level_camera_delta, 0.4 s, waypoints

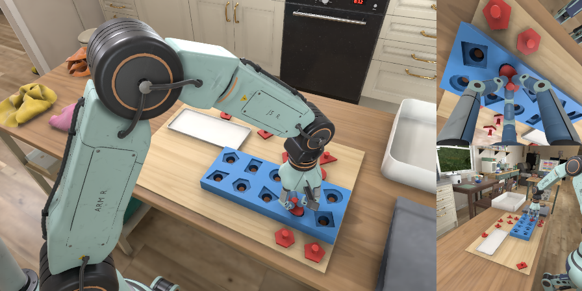R 139 653 431, 0 100 0, -91 0 42, 9, tips 0 -11 146, 12 7 147, -11 7 146. Base. Camera 1526, -6 71 70, 100 8 0

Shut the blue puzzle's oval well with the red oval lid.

R502502499498498502491t500504498i495497498m505498497 B500500500
